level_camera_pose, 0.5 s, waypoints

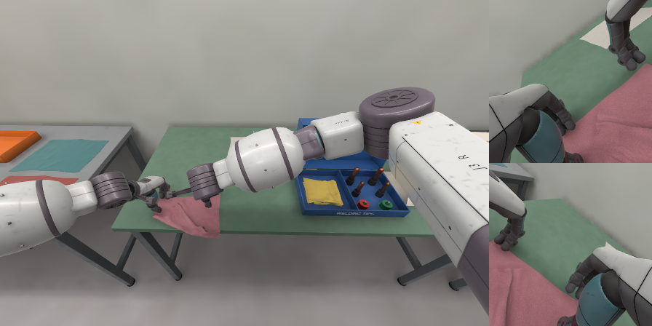R -140 597 429, 1 100 0, -15 0 99, 42, tips 22 27 153, 30 89 155, 6 89 154. L -332 626 425, 0 100 0, -10 0 -100, 42, tips 21 -27 153, 30 -89 155, 6 -89 154. Base. Head 0 44. Camera 647, 0 69 72, 100 0 0
R465649357501600500485500599042t500500500i500500500m500500500 L417657356500600500490500400042t500500500i500500500m500500500 B500500500 E500500

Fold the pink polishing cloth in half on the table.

R465650358501600500485500599043 L417657356500600500490500401042t501501500i500499500
